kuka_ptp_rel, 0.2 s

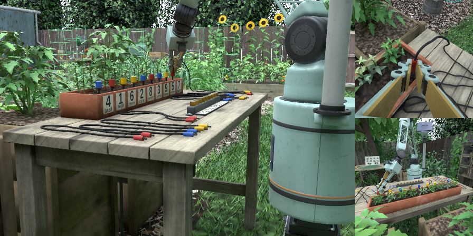R joints 33 33 119 49 -22 -31, 708 -549 147, 39 -58 -71, -83 -56 1, 11. Torso joints 33. Camera 21 1204 228, 35 -92 -18, -93 -36 1

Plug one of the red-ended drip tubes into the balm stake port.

PTP_REL {A1 0.16, A2 -0.01, A3 0.04, A4 -1.00, A5 0.13, A6 0.66}
GRIP(27.1)
